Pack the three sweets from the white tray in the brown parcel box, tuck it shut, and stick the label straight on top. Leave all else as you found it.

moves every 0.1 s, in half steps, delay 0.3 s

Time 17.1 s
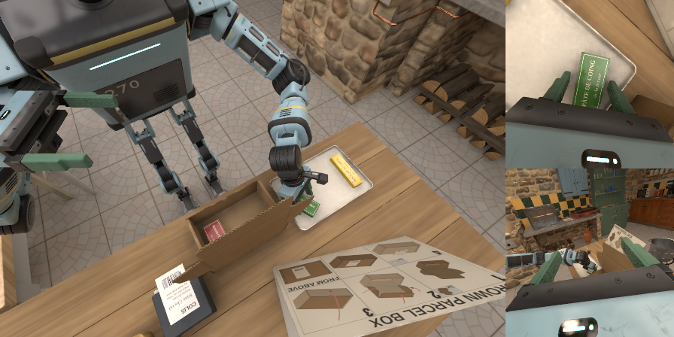C561 R442567305600507503504490401110e350630293 L539680318535590476444500417069e528632406

hold
hold
hold
hold
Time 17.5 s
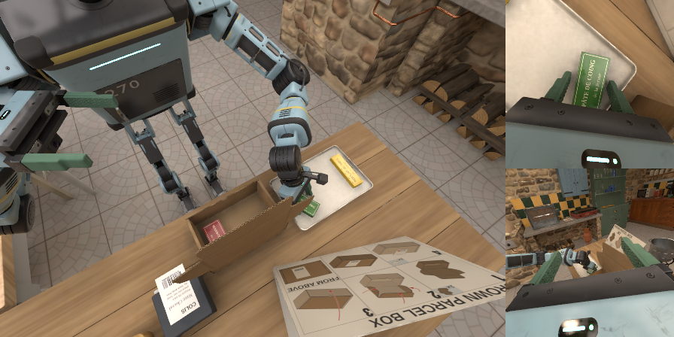C561 R442567305600507503504490401110e350630293 L539681317536590476444500417060e528632406

hold
L501486501
L500472503
L494450506500502500500
L483434511501506499500
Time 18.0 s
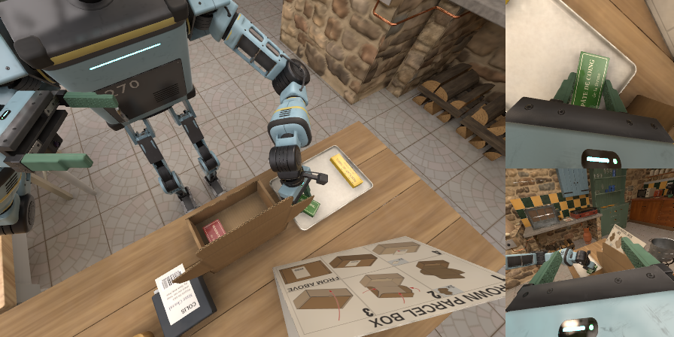C561 R442567305600507503504490401110e350630293 L539680318535591476444500417049e528632406

L463432522503516494500
L444436526506524492500
L429446507509526492500
L424456482509526494500
